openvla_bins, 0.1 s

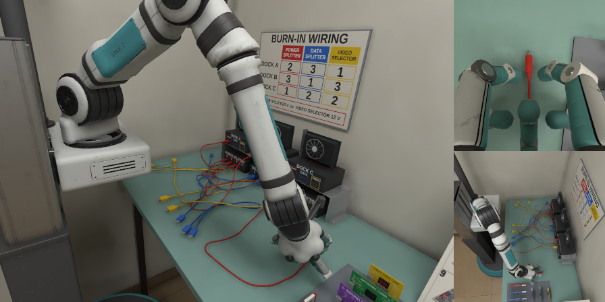R 201 262 654, 36 64 68, -10 75 -66, 35, tips 0 -29 146, 29 -9 147, 16 22 108, 12 -17 93, -25 -9 108. Base. Camera 1305, 6 -93 -36

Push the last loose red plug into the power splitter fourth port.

131 132 133 128 127 127 57 128 128 128 128 128 128 128 128 128 128 128 128 128 128 128 128 128 128
